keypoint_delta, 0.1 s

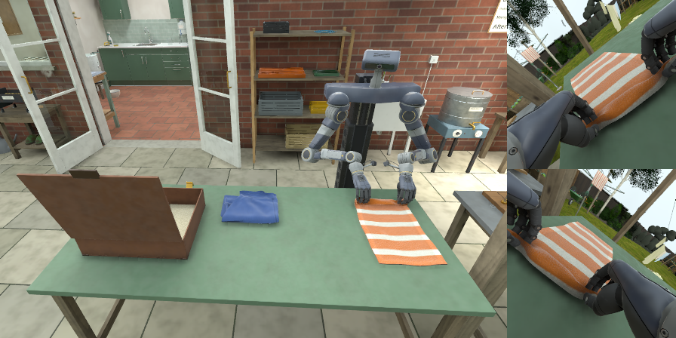R 578 919 1174, 9 97 -22, 6 -23 -97, 5, tips 17 40 123, 21 59 125, 4 60 125, -13 56 122, -28 58 109. L 759 920 1163, -11 97 -21, 18 23 96, 4, tips 16 -39 123, 21 -58 125, 4 -59 125, -12 -55 122, -28 -57 109. Base. Camera 1744, -1 52 85, 100 2 0

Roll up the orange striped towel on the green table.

R499497491501499508501504516t501524488i500486495m500492497r500498499l500498500 L500495490500501512502506520t503476489i499514495m501508497r500500500l500500500
